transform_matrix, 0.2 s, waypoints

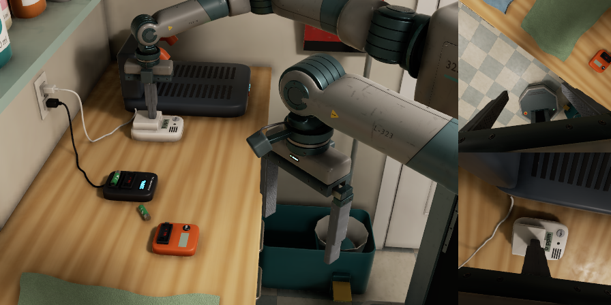R 368 -804 65, 1 -1 -100, -73 68 -1, 0. L 575 -25 279, 0 0 -100, 0 -100 0, 128. Camera 1067 397 867, -52 -64 -57, -77 64 0
right matrix: -0.679 -0.734 0.010 0.368 -0.734 0.679 -0.011 -0.804 0.001 -0.015 -1.000 0.065; gripper: 0.000
left matrix: 1.000 0.002 -0.001 0.575 0.002 -1.000 0.001 -0.025 -0.001 -0.001 -1.000 0.279; gripper: 0.128

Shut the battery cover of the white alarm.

right matrix: -0.734 -0.679 0.008 0.371 -0.679 0.734 -0.010 -0.801 0.001 -0.013 -1.000 0.069
left matrix: 1.000 0.002 -0.001 0.576 0.002 -1.000 0.001 -0.026 -0.001 -0.001 -1.000 0.279
